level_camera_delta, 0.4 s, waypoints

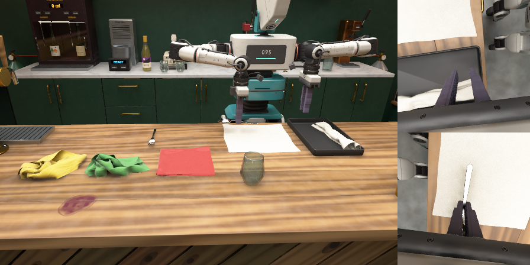R 184 487 1243, 0 100 1, 4 1 -100, 6. L 495 445 1288, -1 100 0, -4 0 100, 28. Base. Camera 1463, 0 40 91, 100 -1 0

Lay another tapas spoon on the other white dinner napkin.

R561505491499500499494 L500500500500500500500
